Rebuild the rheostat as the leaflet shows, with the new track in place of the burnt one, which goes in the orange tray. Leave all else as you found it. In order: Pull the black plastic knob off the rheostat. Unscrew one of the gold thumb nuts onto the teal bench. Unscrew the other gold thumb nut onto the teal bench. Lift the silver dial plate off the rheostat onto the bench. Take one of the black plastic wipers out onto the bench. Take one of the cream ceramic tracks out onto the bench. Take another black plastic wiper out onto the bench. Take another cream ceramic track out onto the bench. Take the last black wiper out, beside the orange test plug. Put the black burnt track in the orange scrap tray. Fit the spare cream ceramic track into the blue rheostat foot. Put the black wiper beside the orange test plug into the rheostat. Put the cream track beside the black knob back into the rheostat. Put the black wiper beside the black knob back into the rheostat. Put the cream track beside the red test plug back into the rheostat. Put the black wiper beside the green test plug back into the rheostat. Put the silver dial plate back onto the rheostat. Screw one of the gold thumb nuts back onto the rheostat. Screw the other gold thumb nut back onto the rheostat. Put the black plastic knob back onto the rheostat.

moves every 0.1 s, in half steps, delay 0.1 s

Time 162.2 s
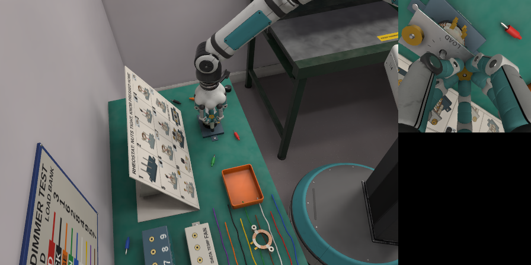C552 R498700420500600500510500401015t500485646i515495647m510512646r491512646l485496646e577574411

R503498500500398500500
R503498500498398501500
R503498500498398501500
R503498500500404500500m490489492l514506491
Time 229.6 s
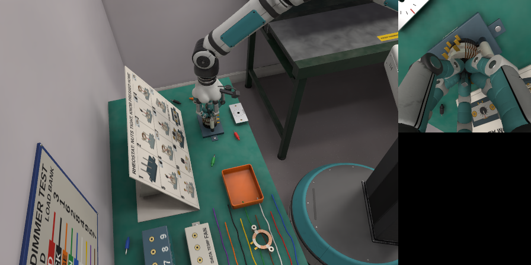C552 R496704429500600499402500480014t500486646i513496646m509513646r491513646l486496646e576578415

R504460502m493491494r507491494
R504454502
R504456502m494491494
R504460502
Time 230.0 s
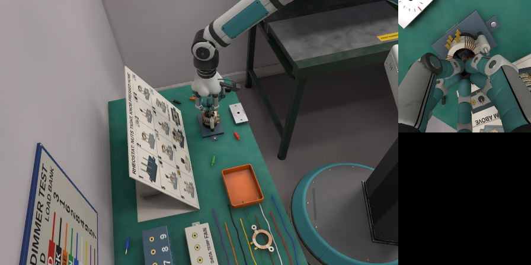C552 R496695429499600500402499480014t500486646i513496646m509513646r491513646l486496646e578574415

R504476502
hold
hold
hold
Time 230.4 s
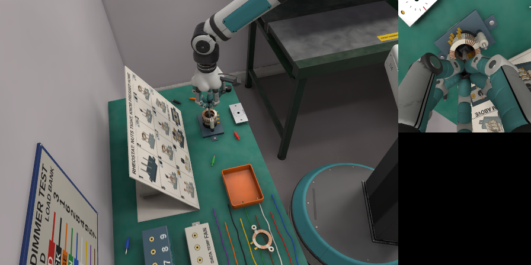C552 R496691429500600500402500480014t500486646i513496646m509513646r491513646l486496646e580571415

hold
R510498484
R519498464
R531498443501500502500
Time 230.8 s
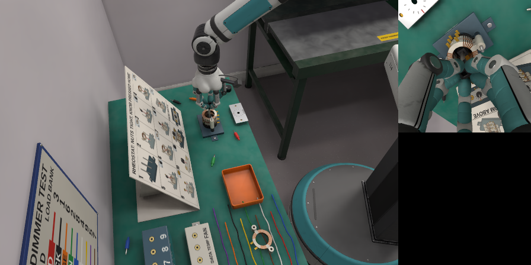C552 R497692426500600499402500480014t500486646i513496646m509513646r491513646l486496646e580570414

R540500429
R544512421
R541528423498500501500
R533548439
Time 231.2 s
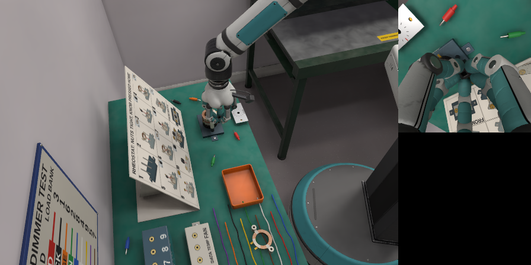C552 R506695408499600500402499480014t500486646i513496646m509513646r491513646l486496646e583564405

R524564460500502503500
R515568480
R506562492
R503552500
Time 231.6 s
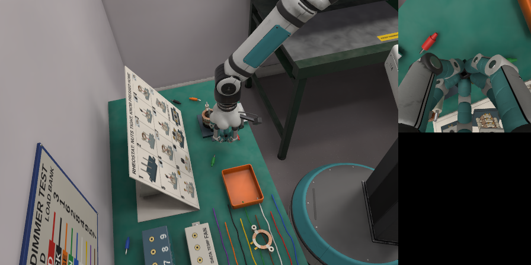C552 R509709402498600500402498480014t500486646i513496646m509513646r491513646l486496646e579570402

R501542502
R503530503
R504520502
R501508502
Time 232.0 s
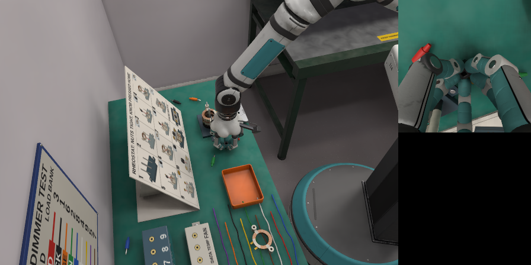C552 R509717402498600500402498480014t500486646i513496646m509513646r491513646l486496646e576575402

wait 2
Rt500506497i491502496m496493496r504493496l508502496
Rt500502499i497501499m499498499r502497499l503501499
Rt500499500i501500500m500501500r500501500l499500500
hold
